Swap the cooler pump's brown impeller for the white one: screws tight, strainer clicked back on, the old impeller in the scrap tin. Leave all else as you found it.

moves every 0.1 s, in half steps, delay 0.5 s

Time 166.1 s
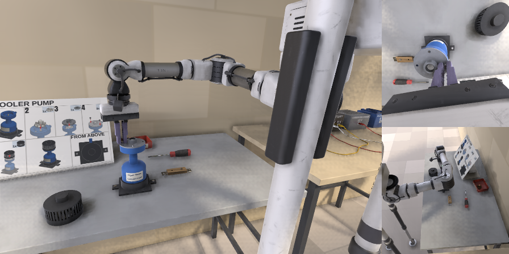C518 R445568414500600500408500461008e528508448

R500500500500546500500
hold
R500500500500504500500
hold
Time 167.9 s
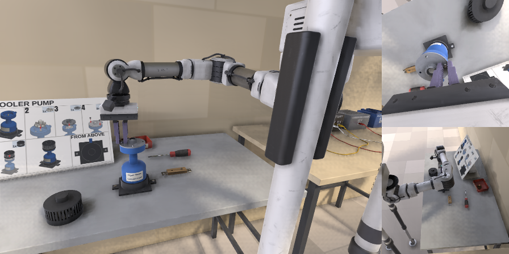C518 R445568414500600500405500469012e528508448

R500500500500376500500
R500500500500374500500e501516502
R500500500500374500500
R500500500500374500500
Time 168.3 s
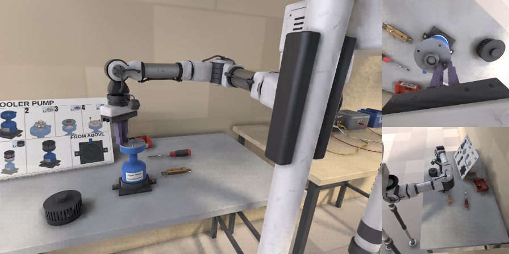C518 R445568414500600500462500407012e528510448

R500500500500376500500
R500500500500376500500
R500500500500374500500
R500500500500374500500
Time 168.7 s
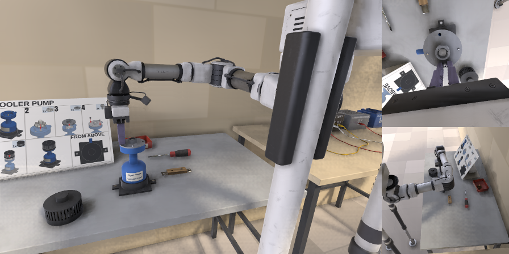C518 R445568413500600500547500412012e528512448

R500500500500374500500
R500500500500376500500
R500500500500376500500
R500500500500374500500
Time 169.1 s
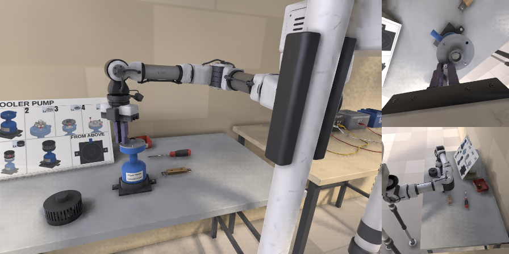C518 R445568414500600500598500478012e528513448

R500500500500374500500
R500500500500374500500
R500500500500384500495e497510499
R500500500500424500500
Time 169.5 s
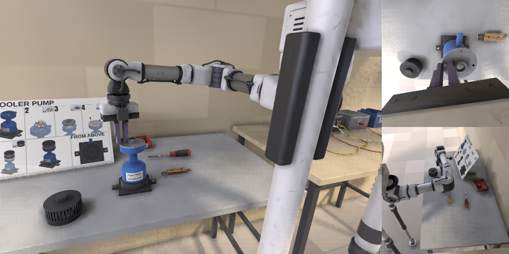C518 R445568414500600500580500561012e528514448

R500500500500468500500
hold
hold
hold
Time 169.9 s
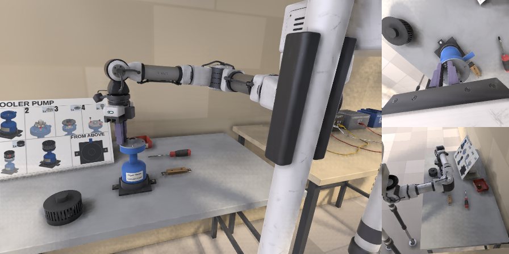C518 R445568414500600500505500600012e527515448

R500500500500508500500
R500500500500548500497
R500500500500592500500
R500500500500618500500
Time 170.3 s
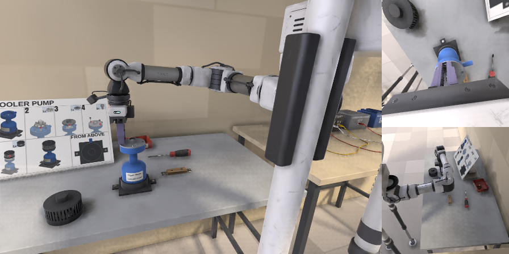C518 R445568414500600500481500598008e527516448

R500500500500622500500
R500500500500624500500e500498500
R500500500500624500500
R500500500500624500500
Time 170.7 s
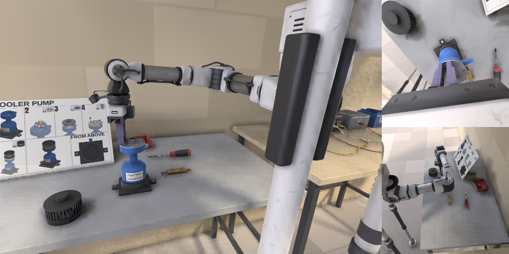C518 R445568414500600500502500600008e527516448

R500500500500624500500
R500500500500624500500e500500500
R500502500500624500500
R500500500500624500500
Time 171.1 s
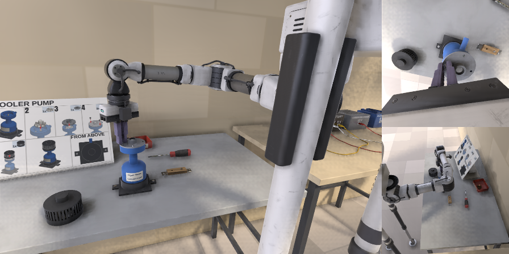C518 R445568414500600500577500564008e528514448

R500500500500624500500
R500500500500624500500
R500502500500624500500
R500500500500622500500
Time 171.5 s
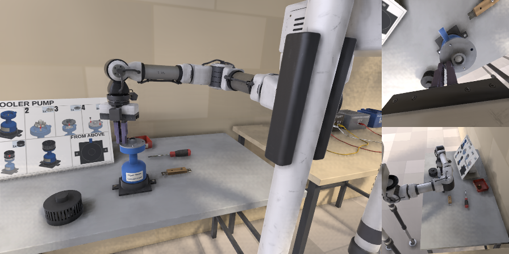C518 R445568414500600500599500484008e528513448

R500500500500622500500e500498500
R500500500500624500500
R500500500500624500500
R500500500500624500500
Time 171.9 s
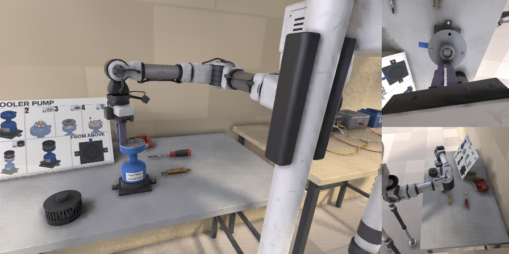C518 R445568414500600500552500415008e528512448

R500500500500624500500
R500500500500624500500
R500502500500624500500e500496500
R500502500500624500500
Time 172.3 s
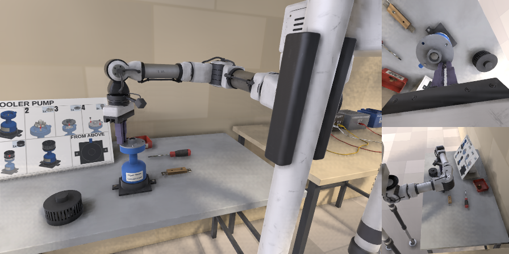C518 R445568414500600500470500405008e528511448

R500502500500624500500
R500502500499624498500
R500500500499616498504
R500500500500584500500
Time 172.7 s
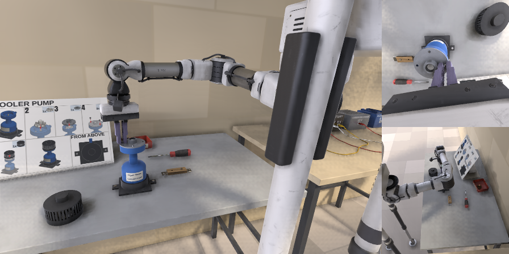C518 R445568414500600500408500461008e528508448

R500500500500546500500
hold
R500502500500504500500
hold
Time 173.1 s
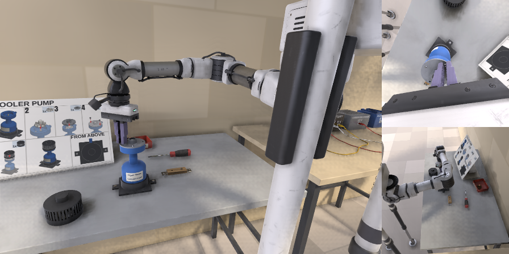C518 R445568414500600500410500544008e528507448

hold
hold
hold
hold
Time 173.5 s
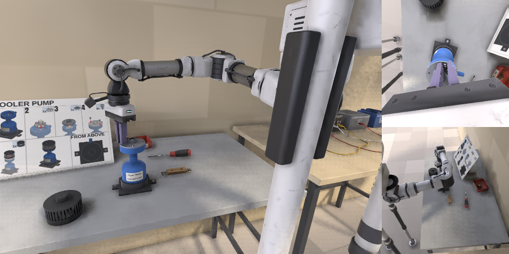C518 R445568414500600500427500568012e528505447

R500498500500452500500
R500498500500404500500
R500500500500378500500
R498500501500376500500e498516501
R498500501500376500500
R500500500500376500500
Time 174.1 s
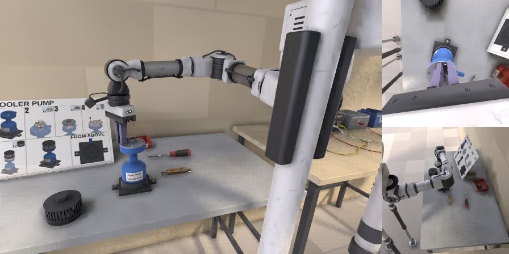C518 R445569414500600500426500567012e528505448

R502500499501376502500
R500500500501376502500
R500500500500376500500
R500500500500376500500
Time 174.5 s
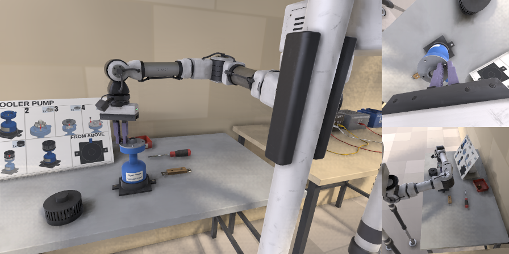C518 R445568414500600500400500491012e528507448

R500500500500376500500
R500500500500376500500
R500500500500376500500
R500500500500376500500e501514502
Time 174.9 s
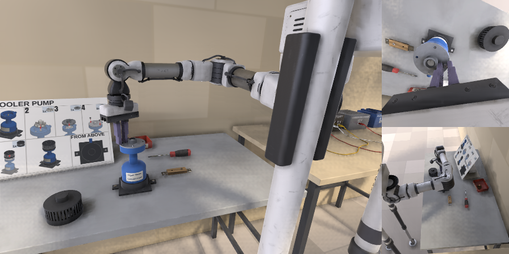C518 R445568414500600501442500419012e528509448

R500500500500376500500
R500500500500376500500
R500500500500376500500
R500500500500376500500
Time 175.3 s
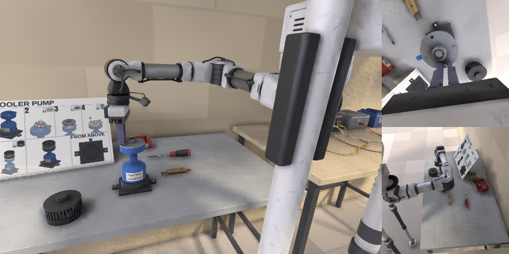C518 R445568414500600500524500403012e528511448

R500500500500376500500
R500500500500376500500
R500500500500376500500
R500500500500376500500
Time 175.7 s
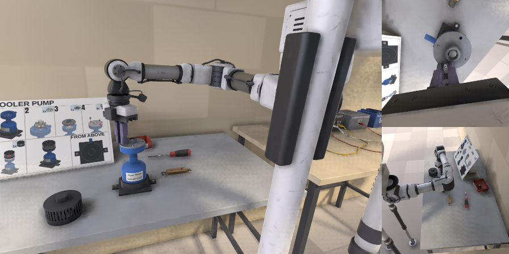C518 R445568414500600500589500455012e528513448

R500500500500376500500
R500500500500376500500
R500500500500376500500e495512498
R500500500500384500495
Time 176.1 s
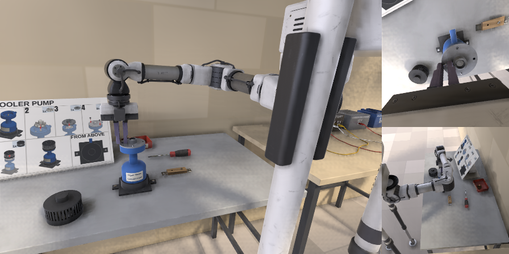C518 R445568414500600500592500539012e528514448

R500500500500424500500
R500500500500468500500
R500500500
hold
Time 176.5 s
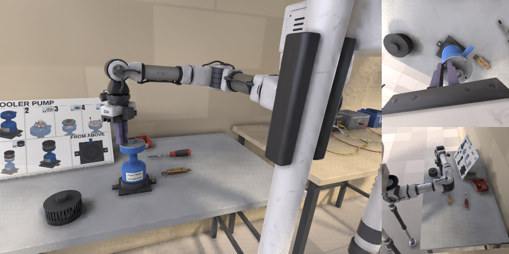C518 R445568414500600500531500595012e528515448

hold
R500500500500508500500
R500500500500546500500
R500500500500590500500
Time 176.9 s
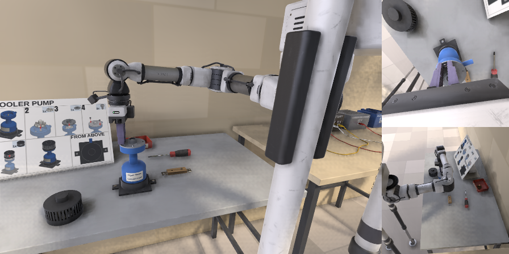C518 R445568414500600500486500599008e527516448

R500500500500618500500
R500500500500622500500
R500500500500622500500
R500500500500622500500e500500500
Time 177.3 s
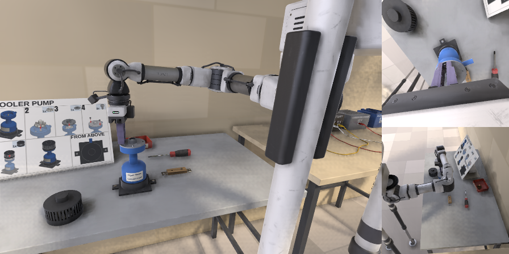C518 R445568414500600500491500600008e527516448

R500500500500624500500
R500500500499624498500
R500500500500622500500
R500500500500622500500
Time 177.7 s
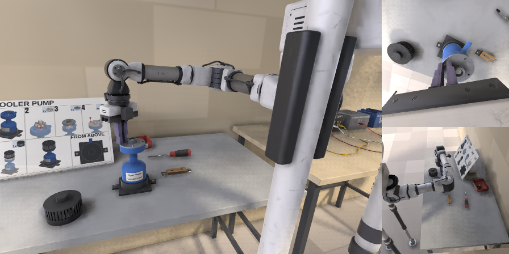C518 R445568414500600500564500577008e528515448

R500500500500622500500
R500500500500624500500e500500500
R500500500500622500500
R500500500500622500500
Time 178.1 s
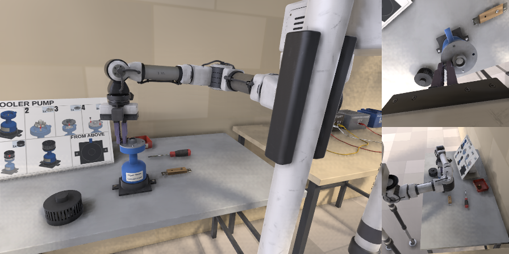C518 R445568414500600500600500502008e528514448

R500500500500622500500
R500500500500624500500
R500500500500622500500
R500500500499622498500
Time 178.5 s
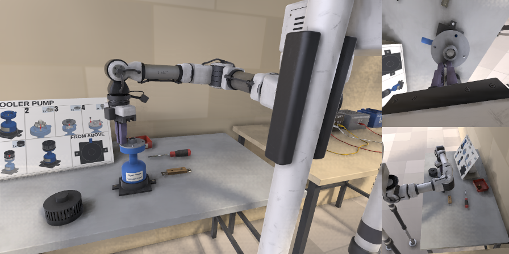C518 R445568414500600500567500426008e528513448

R500500500499622498500e503496501
R500500500500624500500
R500500500500624500500
R500500500500622500500
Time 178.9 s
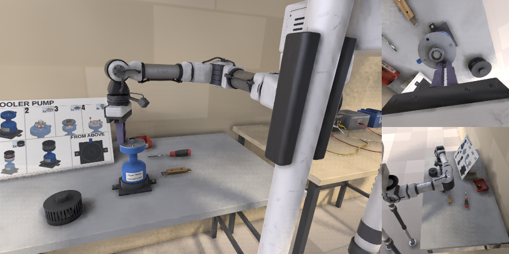C518 R445568414499600500489500401008e528511448

R500500500500622500500
R500500500500622500500e499492498
R500500500499624498500
R500500500499616498504
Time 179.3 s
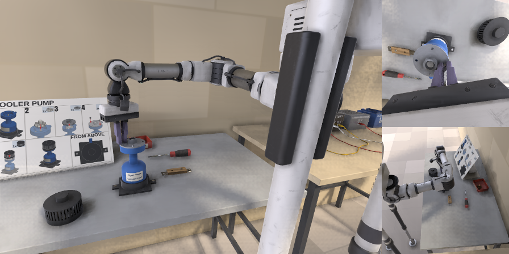C518 R445568414500600500418500443008e528510448

R500500500500584500500
R500500500500546500500
R500500500500518500500
hold
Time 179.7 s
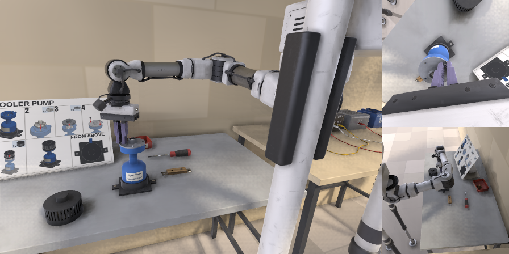C518 R445568414500600500403500524008e528507448

hold
hold
hold
R500484500
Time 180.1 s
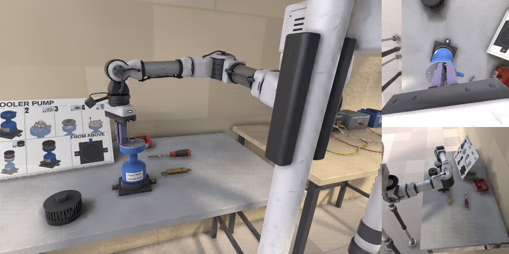C518 R445568414500600500427500568011e528506448

R505468504500498500505
R530460518500484500500
R557468535500466500500e562494524
R580486548500436500500
R589504553500408500497
R584520548500392500500
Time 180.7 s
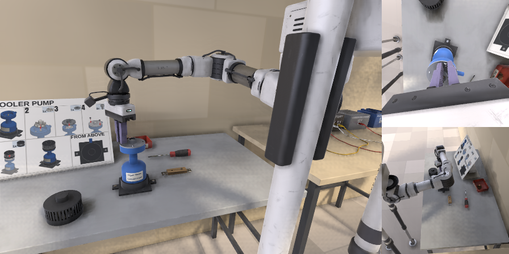C518 R445567414500600500427500569012e528505447

R573530543500388500500
R560540536499388498507
R551548532502388499500
R544554527500388500500
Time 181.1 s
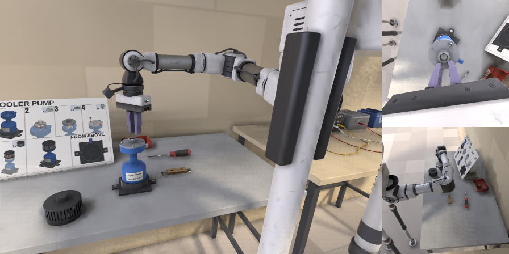C518 R457562421500600500410500543017e539503451

R542556523500388500500
R540558524500388500500
R543562525500386500500
R544568529500388500500
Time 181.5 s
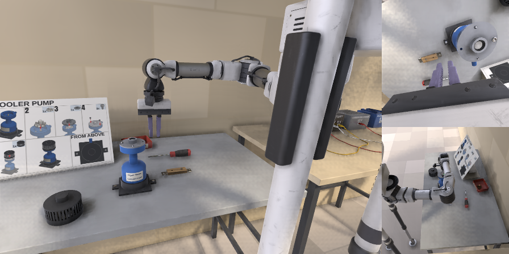C518 R471568429500600500405500467014e556509455

R549576528501390502500
R550582530501404502500e555538493
R549582528500422500500e553538493
R537566523500452500500
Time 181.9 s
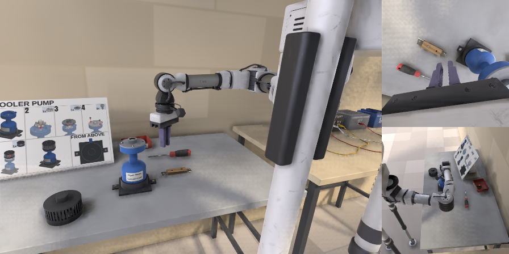C518 R479580434500600500456500410014e565516456

R526548516500478500500
R514524509500494500500
hold
hold
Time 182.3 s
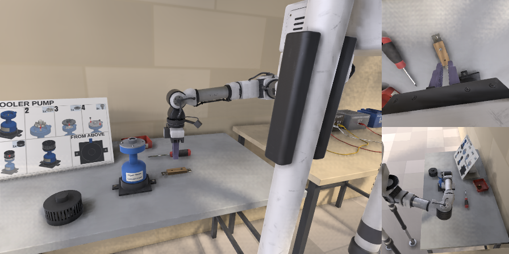C518 R489595440500600500525500403014e576522455

hold
R500506500
R500516500
R499522498
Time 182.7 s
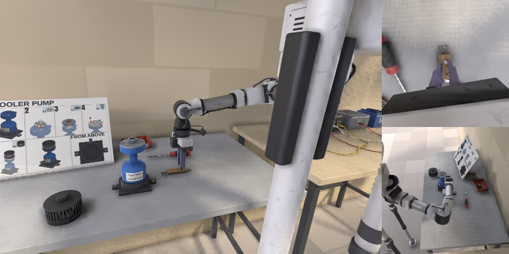C518 R494604442500600500540500408014e582527454

R502520499502500499493
R502512499
R500504500500500500500
hold
hold
